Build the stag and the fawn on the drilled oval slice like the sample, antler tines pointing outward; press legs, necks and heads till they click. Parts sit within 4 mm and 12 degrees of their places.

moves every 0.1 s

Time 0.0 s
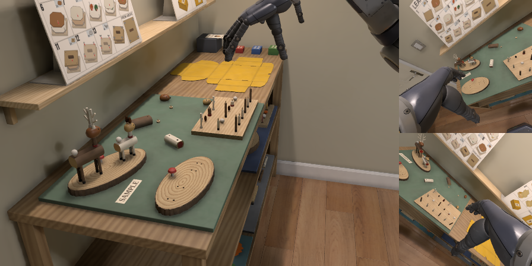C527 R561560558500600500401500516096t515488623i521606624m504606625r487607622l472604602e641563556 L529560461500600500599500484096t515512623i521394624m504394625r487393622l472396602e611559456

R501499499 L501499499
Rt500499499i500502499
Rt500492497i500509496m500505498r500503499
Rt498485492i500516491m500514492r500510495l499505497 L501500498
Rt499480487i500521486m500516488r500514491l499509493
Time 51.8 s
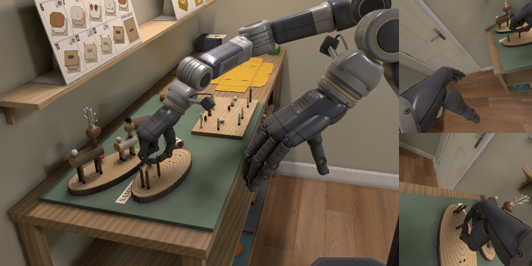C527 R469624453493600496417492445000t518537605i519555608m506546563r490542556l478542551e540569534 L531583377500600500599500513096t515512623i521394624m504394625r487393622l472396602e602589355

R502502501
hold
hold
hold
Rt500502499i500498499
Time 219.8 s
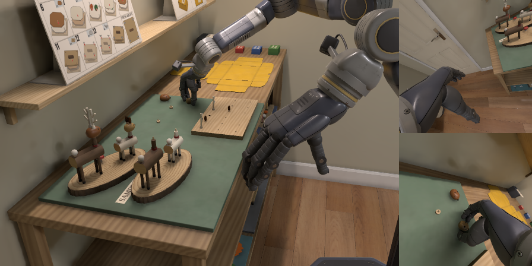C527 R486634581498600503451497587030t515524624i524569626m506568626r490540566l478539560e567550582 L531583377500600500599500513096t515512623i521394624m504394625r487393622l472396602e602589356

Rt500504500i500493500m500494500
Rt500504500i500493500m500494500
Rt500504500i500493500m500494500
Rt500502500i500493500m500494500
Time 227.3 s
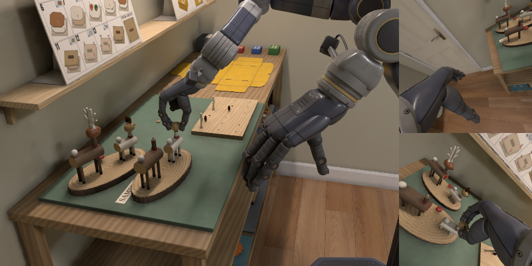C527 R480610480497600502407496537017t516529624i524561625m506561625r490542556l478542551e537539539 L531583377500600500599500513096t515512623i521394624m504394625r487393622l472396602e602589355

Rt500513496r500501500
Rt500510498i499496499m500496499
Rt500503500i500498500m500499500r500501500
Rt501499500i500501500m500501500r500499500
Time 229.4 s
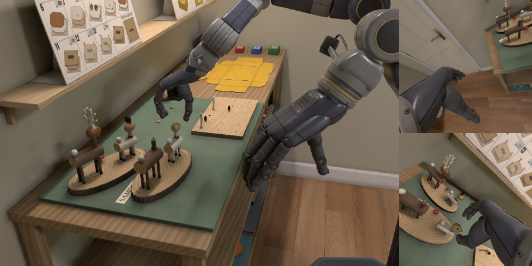C527 R480603480497600501407496538048t515516624i524578625m507578625r490540566l479539559e538535541 L531583377500600500599500513096t515512623i521394624m504394625r487393622l472396602e602589355

R501486528500502500500e508490521
R501493540500503500500e511493529
R502498549500505500500e514496534
R502499553500505500500e517496535
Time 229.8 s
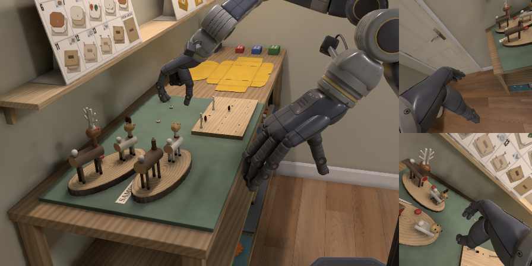C527 R481598497497600502410496543048t515516624i524578625m507578625r490540566l478539560e544531553 L531583377500600500599500513096t515512623i521394624m504394625r487393622l472396602e602589355

R502500553500505500500e519497534
R502500552500506500500e519498530
R501499551500506500500e520498528
R501500552500506500500e522500528
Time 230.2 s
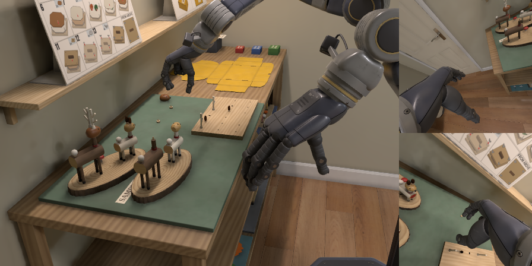C527 R481598520497600502414496550048t515516624i524578625m507578625r490540566l478539560e553530567 L531583377500600500599500513096t515512623i521394624m504394625r487393622l472396602e602589355

R502500552500506500500e522499525
R502499552500506499500e522500523
R502499552500506500500e522498520
R502500552500506500500e522509521
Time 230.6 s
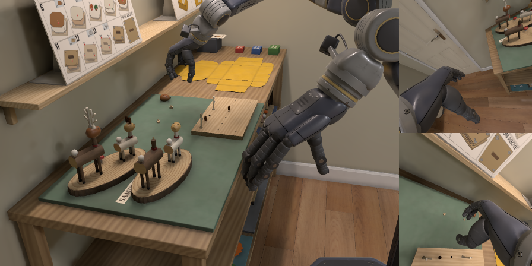C527 R482598543497600502419497558048t515516624i524578625m507578625r490540566l478539560e564529578 L531583377500600500599500513096t515512623i521394624m504394625r487393622l472396602e602589355

R501499552500506500500e521516520
R502499552500507500500e521510517
R502500551500506500500e518506513
R501500546500505500500e515504510
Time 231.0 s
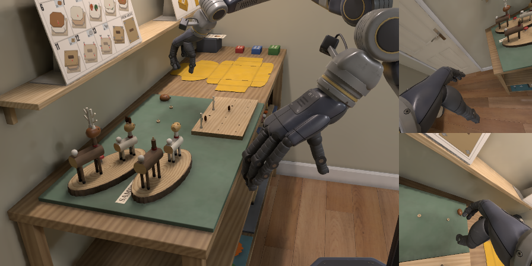C527 R483598566498600502425497566048t515516624i524578625m507578625r490540566l478539560e573534586 L531582377500600500599500513096t515512623i521394624m504394625r487393622l472396602e602589355

R500501540500504500500e509504506
R496506533500503500500e504506503
R491511526500503500500e496508499
R486518519500503501500
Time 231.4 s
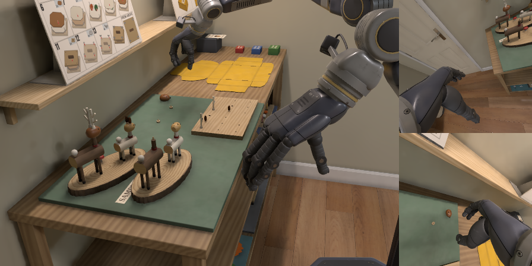C527 R481601582499600501428498570048t515516624i524578625m507578625r490540566l478539560e576537587 L531582377500600500599500513096t515512623i521394624m504394625r487393622l472396602e602589355

R480524513501503501500
R475531510501502500500
R471535508
R471534508
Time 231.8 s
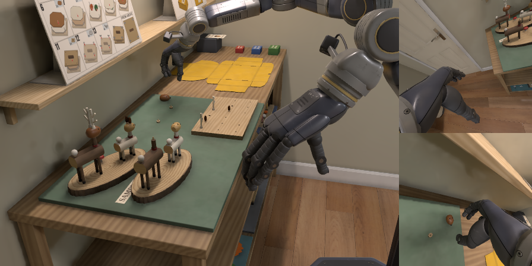C527 R472612587499600502430498572048t515516624i524578625m507578625r490540566l478539560e566547582 L531583377500600500599500513096t515512623i521394624m504394625r487393622l472396602e602589355

R475530507e476522478
R484523504e484516483
R493516501e490510489
R498508500
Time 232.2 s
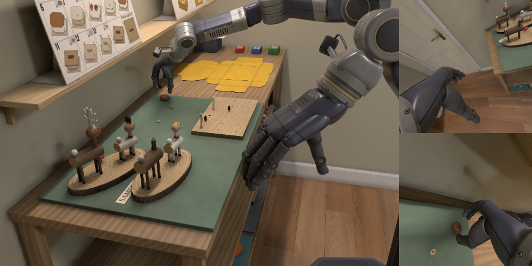C527 R462626589499600502430498572048t515516624i524578625m507578625r490540566l478539560e559554575 L531583377500600500599500513096t515512623i521394624m504394625r487393622l472396602e602589355

hold
hold
hold
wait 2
R501498499
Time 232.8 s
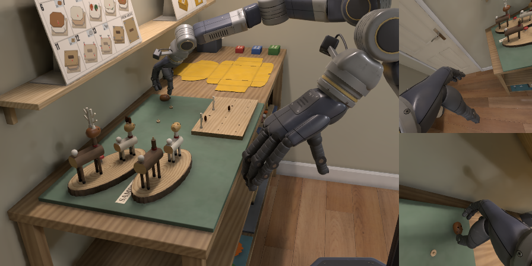C527 R462626589498600502430497572048t515516624i524578625m507578625r490540566l478539560e558554575 L531583377500600500599500513096t515512623i521394624m504394625r487393622l472396602e602589355

hold
hold
hold
R502506499500501500500
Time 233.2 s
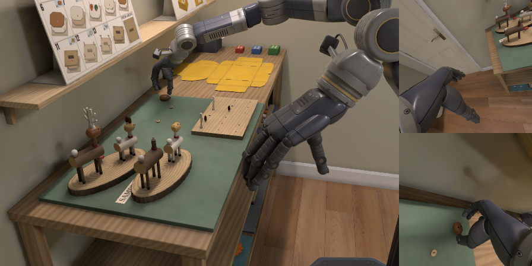C527 R462626589498600502430497572048t515516624i524578625m507578625r490540566l478539560e558554575 L531583377500600500599500513096t515512623i521394624m504394625r487393622l472396602e602589355

R502512499500502500500
R501513500
R501511501
R502509500
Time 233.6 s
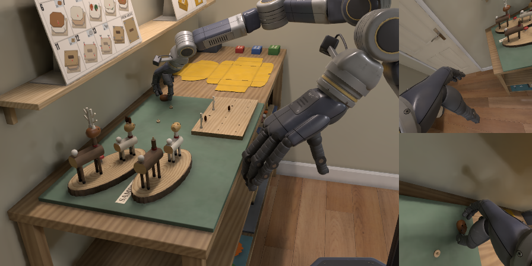C527 R462632589498600502432497573048t515516624i524578625m507578625r490540566l478539560e557558573 L531583377500600500599500513096t515512623i521394624m504394625r487393622l472396602e602589355

R501506500
R501503499
R501501499
hold
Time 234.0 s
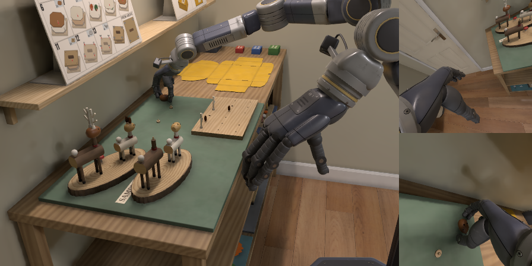C527 R462634589498600502432497573048t515516624i524578625m507578625r490540566l478539560e557559573 L531583377500600500599500513096t515512623i521394624m504394625r487393622l472396602e602589355

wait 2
Rt500505500i500495500m500495500
hold
Rm500495500
Rt500504500i500496500m500495500
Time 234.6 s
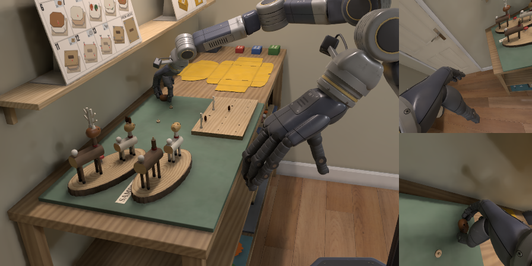C527 R462634589498600502432497573039t516520624i524574625m507574625r490540566l478539560e557559573 L531583377500600500599500513096t515512623i521394624m504394625r487393622l472396602e602589355

Rt499504500i500496500m500495500
Ri500496500m500495500
Rt500504500i500496500m500495500
Rt500504500i500496500m500495500
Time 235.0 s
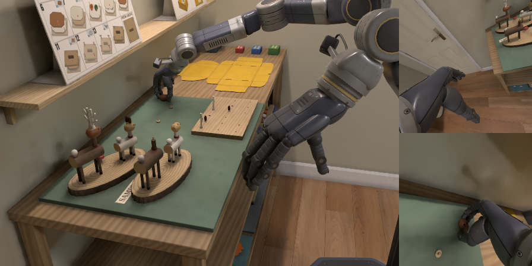C527 R462634589498600502432497573030t515523624i524569625m507568625r490540566l478539560e557559573 L531583377500600500599500513096t515512623i521394624m504394625r487393622l472396602e602589355

Rt501500500i500501500m500495500
Rt500499500i500501500m500495500
Rt500504499i500498499m500499499
Rt500511498i500495499m500498499r500500498l500501498
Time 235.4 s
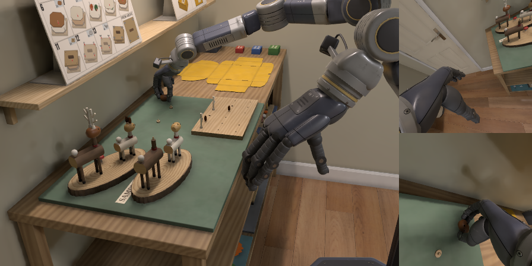C527 R462634589498600502432497573028t515523625i524569625m507564626r490540566l478539560e557559573 L531583377500600500599500513096t515512623i521394624m504394625r487393622l472396602e602589355

Rt500510498m500500499r500500497l501500497
Rt500506499i500498500m500498499l501500497
R502495500t501505499i499497500m499496499r500500497l501501497
R503489499t501506499m499495498r500500497l501500498
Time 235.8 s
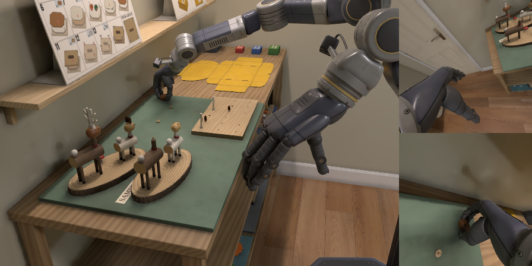C527 R462633589498600502432497573025t515527624i524568625m507565625r490540563l479539556e557558573 L531583377500600500599500513096t515512623i521394624m504394625r487393622l472396602e602589355

R510486497500498501500i499496499l500500498
R523488494501494501500t501508498i500495499r500500497l500500498e520485522
R535492490502489501500l500500498
R545496487502486501500t501509498m500496499r500501497l500501498
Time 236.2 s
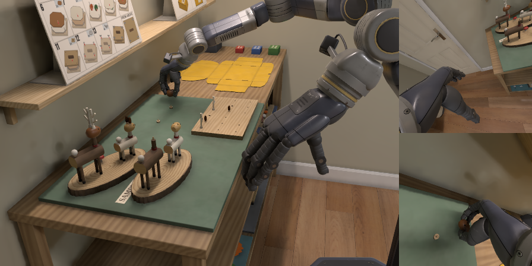C527 R471628586497600504425495566024t515527624i524567625m506564625r490540559l479540554e567553582 L531583377500600500599500513096t515512623i521394624m504394625r487393622l472396602e602589356

R545502486501486501500t501510498i499495499m500495499l500501498
R535507488501489501500t501511498i499494499e528498516
R522511492501494500500r500501499l500501499
R509512496500497500500t501509498i499495499l500501499
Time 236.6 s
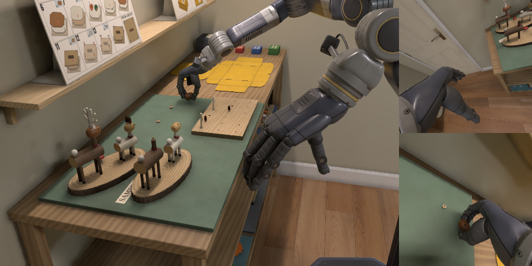C527 R486631581494600506416492553023t515527624i524567626m506564625r490541557l478541552e580552590 L531582377500600500599500513096t515512623i521394624m504394625r487393622l472396602e601590355

R502509499t501507498m500496498r499501499
R501503501r499501499
R501500500i499496499r499502499
Rm500497499r500501500
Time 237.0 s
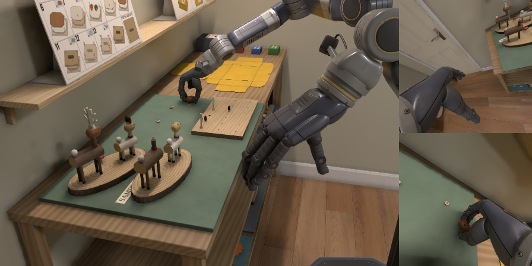C527 R486633581494600505415492552024t515526624i524566626m506564625r490542556l478542551e581553590 L531582377500600500599500513096t515512623i521394624m504394625r487393622l472396602e601589355

hold
hold
Rt500504499i500498499m500498499
Rt500499500i500499500m500499500
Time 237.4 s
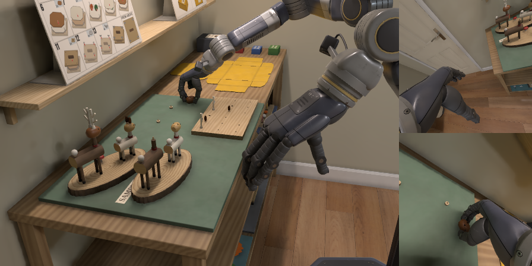C527 R486633581494600505415493552024t515526624i524566626m506564625r490543556l478542551e581554590 L531583377500600500599500513096t515512623i521394624m504394625r487393622l472396602e601590355

Rt500498500i500502500m500501500
Rt500498500i500503500m500503500
Rt500497500i500504500m500504500
Rt500493500i500508500m500510500r500499502l500499501
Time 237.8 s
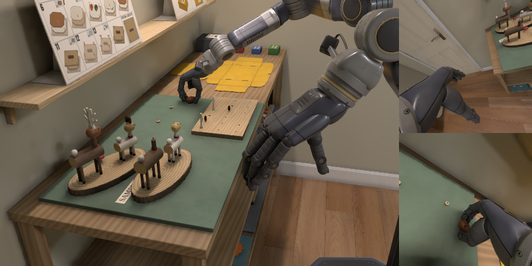C527 R486633581494600505415492553030t515523624i524569625m506567625r490543556l478542551e581553590 L531583377500600500599500513096t515512623i521394624m504394625r487393622l472396602e601590355

Rt500493500i500509500m500511500r500499504l501497503
Rl501498505
Ri500503500r500497504l501499503
Rr500499505l500500502
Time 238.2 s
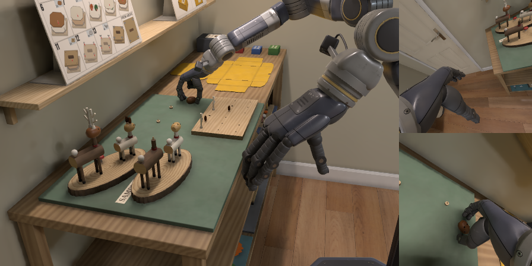C527 R486633581494600505415492553046t514517624i524578625m506577625r490541560l479539555e580553590 L531583377500600500599500513096t515512623i521394624m504394625r487393622l472396602e601589355

Rr500499505l500500502
hold
hold
Rl501500502
R501497500
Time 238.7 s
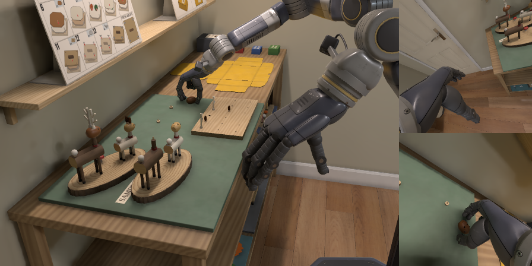C527 R486633581494600505415492553047t515516624i524578625m506577625r490540565l478539557e580553590 L531583377500600500599500513096t515512623i521394624m504394625r487393622l472396602e601589355

R501493500
R501489500l500500501
R501486500
R501485500
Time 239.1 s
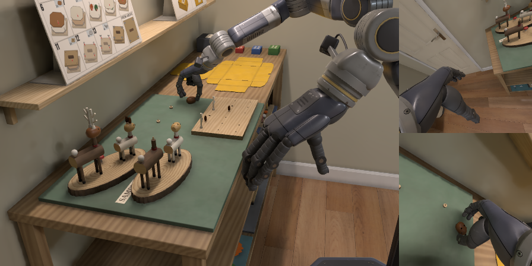C527 R486630581494600505415492553047t515516624i524578625m506577625r490540566l479539559e581551590 L531583377500600500599500513096t515512623i521394624m504394625r487393622l472396602e601589355

R501487500
R501491500e499492500
hold
hold
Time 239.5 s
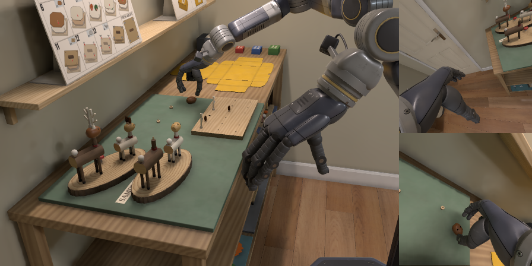C527 R486625581494600505415492553047t515516624i524578625m506578625r490540566l479539559e582548591 L531582377500600500599500513096t515512623i521394624m504394625r487393622l472396602e601589355

hold
hold
R501494499t501502500i500499500m500499500
R501488499500501500500t501506500i500497500m500497500r500500499l500500499
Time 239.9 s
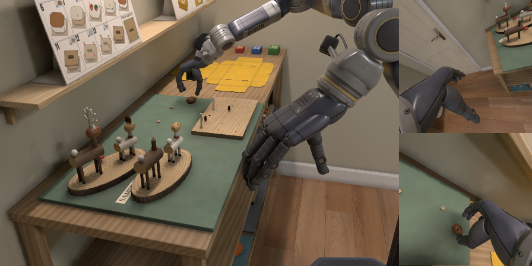C527 R486625581494600505415493552046t515516624i524578625m506577625r490540566l479539559e582548591 L531583377500600500599500513096t515512623i521394624m504394625r487393622l472396602e601589355

R501488500500505500500t500501500i500499500m500499500r500501500l500500501
R501492501499509499500t500505500i500497500m500497500r500500499l500500499
R502497501499513499500t500499500i500499500m500499500r500500501l501500501
R503500501499516499500e487500494
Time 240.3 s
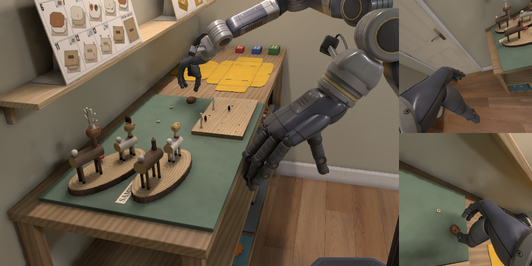C527 R487621581496600505425494566039t515520624i524575625m506574625r490540566l479539559e580547590 L531583377500600500599500513096t515512623i521394624m504394625r487393622l472396602e601589355

R502502500499516500500
R501503500499516500500
R501504500498515499500
R501504500499513499500
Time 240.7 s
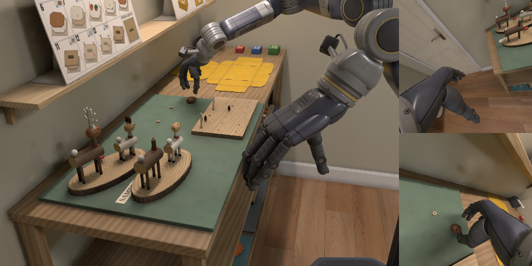C527 R487623581498600503440496580041t515519624i524575625m506574625r490540566l479539560e574549587 L531582377500600500599500513096t515512623i521394624m504394625r487393622l472396602e601589355

R501507500500508500500
R501509500500503500500
R502506500
hold
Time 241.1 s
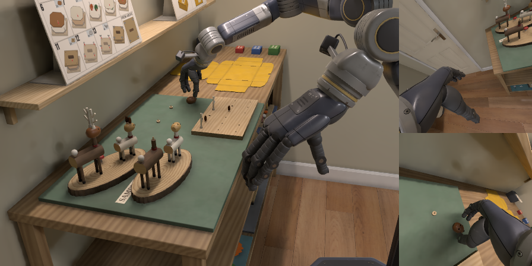C527 R487626581498600503446497584041t515519624i524575625m506574625r490540566l479539560e572551586 L531583377500600500599500513096t515512623i521394624m504394625r487393622l472396602e601589355

hold
hold
R500506500500501500500
R500512500500502500500e495506496
R501513500e497506497
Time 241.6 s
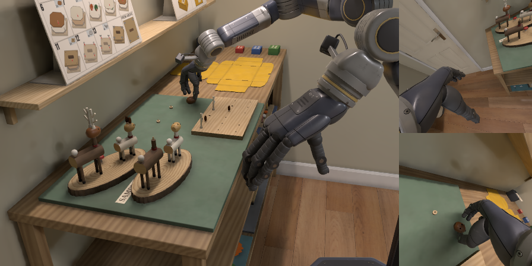C527 R487629581499600503448497585041t515519624i524575625m506574625r490540566l479539560e571553585 L531582377500600500599500513096t515512623i521394624m504394625r487393622l472396602e602589355

R501511500e498505498
R501509499e498505498
R501506499e498505498
R501503500e499502499
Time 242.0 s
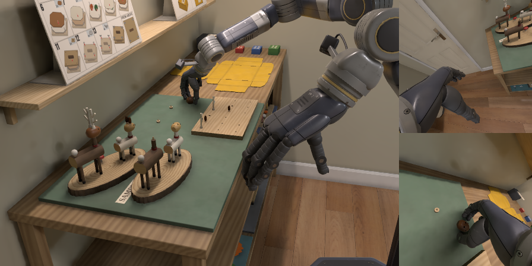C527 R487633581498600503448497585041t515519624i524575625m506574625r490540566l479539560e571555585 L531582377500600500599500513096t515512623i521394624m504394625r487393622l472396602e602589355

hold
hold
hold
Rt500504500i500495500m500495500
hold
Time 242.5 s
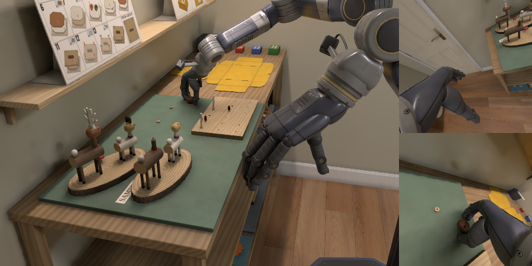C527 R487633581498600503448497585040t515519624i524574626m506574625r490540566l479539560e571555585 L531582377500600500599500513096t515512623i521394624m504394625r487393622l472396602e602589355

Rt500504500i500495500m500495500
Rt500504500i500494500m500495500
Ri500495500m500495500
Rt500503500i500494500m500495500
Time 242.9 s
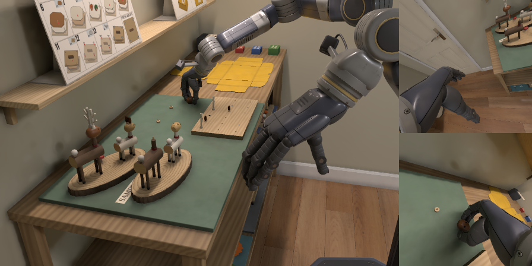C527 R487633581498600503448497585027t515524624i524567626m506567625r490540566l479539560e571555585 L531583377500600500599500513096t515512623i521394624m504394625r487393622l472396602e602589355

Rt500504500i500494500m500495500
Rt500499500i500494500m500495500
Rt500502499i500498499m500499499
Rt500507499i499498499m500499499r500500498l500500499
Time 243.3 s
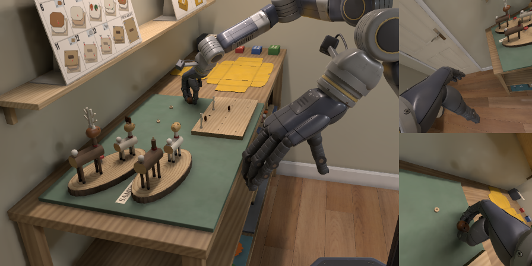C527 R487633581498600503448497585024t515523624i524562626m506562625r490540566l479539560e571555585 L531583377500600500599500513096t515512623i521394624m504394625r487393622l472396602e602589355

Rt501513497i499497498m500498498r500500497l500500497
Rt501513497i499495498m500496498
R501496500i499493498m500494498r500500497l501500497
R501489500t501511498r500500497l501501497
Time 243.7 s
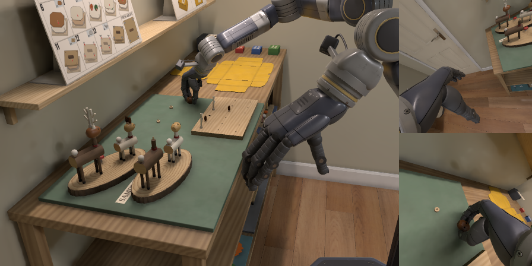C527 R487633581498600503448497585022t515527624i524564625m506563625r490540563l479539557e571554585 L531583377500600500599500513096t515512623i521394624m504394625r487393622l472396602e602589355

R501478500
R501467499r500500497l500500498e502481503
R500458497499499500500l500500498e502476503
R500452494499497500500t501512497m500496499r500501497l500500498e505474503
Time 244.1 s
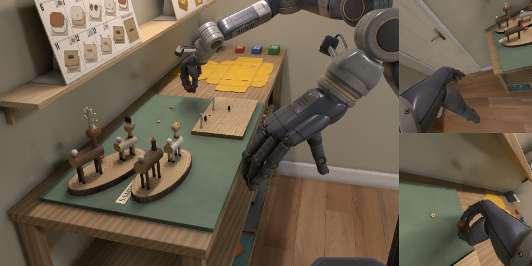C527 R487620581498600503447497585022t515526624i524563625m506563625r490540560l479540554e572547586 L531582377500600500599500513096t515512623i521394624m504394625r487393622l472396602e602589355

R500453492500496500500e505475502
R500458490500496500500r500501498l500501498e502480500
R499465488500496499500e499484498
R499471485499496499500e496487496
